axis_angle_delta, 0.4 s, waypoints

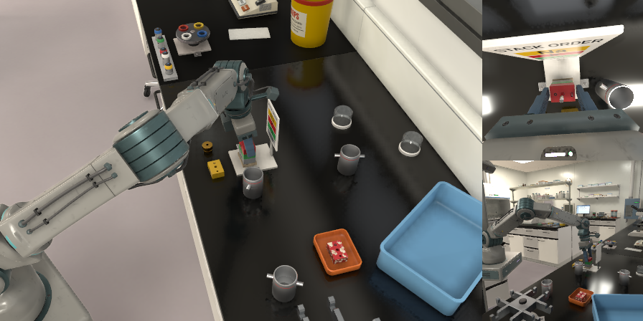R 699 -1 67, 17 -6 -98, -44 -90 -2, 53. Camera 95 -659 937, 46 52 -72, 74 -67 -1

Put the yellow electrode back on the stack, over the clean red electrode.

position: 0.1 0.0 -0.3; rotation: 0.11 -0.99 0.00 0.5; gripper: 6.2
